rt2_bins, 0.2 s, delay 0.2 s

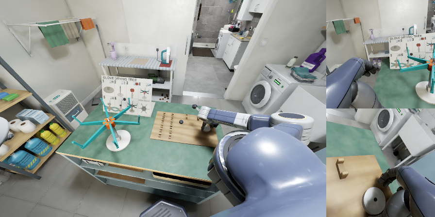R 362 -557 896, 0 0 -100, 1 -100 0, 72, tips 15 3 124, 24 90 126, 6 90 125, -10 40 66, -21 39 59. L 515 349 1169, 15 -58 -80, -92 21 -32, 96, tips 15 12 123, 21 -106 124, 4 -106 125, -13 -107 122, -28 -104 102. Base. Camera 105 -42 1531, 63 -36 -69, -50 -87 0

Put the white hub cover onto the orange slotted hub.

0 128 128 126 128 128 128 63 128 128 128 128 128 128 128 128 128 128 128 128 128 128 128 128 128 128 128 128 128 0 128 128 128 128 128 128 128 128 128 128 128 128 128 128 128 128 128 128
